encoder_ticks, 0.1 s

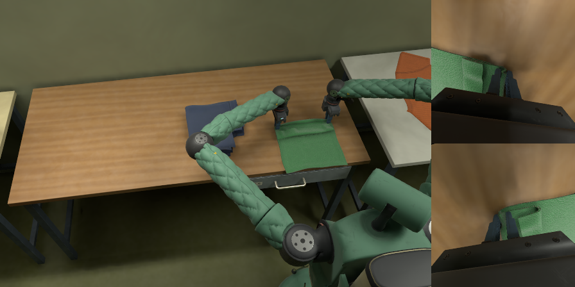R joints 118 31 -126 99 -64 70 -36, 788 -129 147, -9 0 -100, -100 -1 9, 14. L joints 100 38 -101 99 -79 86 -30, 786 139 147, -8 0 -100, 100 1 -8, 12. Torso joints 458. Base. Camera -417 586 1656, 60 -6 -80, -13 -99 -2
3386,2400,616,3169,1316,2846,1637,14,3185,2484,900,3176,1146,3031,1704,12,458,0,0,2048

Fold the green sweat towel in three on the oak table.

3385,2402,615,3173,1314,2843,1639,7,3184,2486,900,3180,1145,3029,1706,6,457,0,0,2048
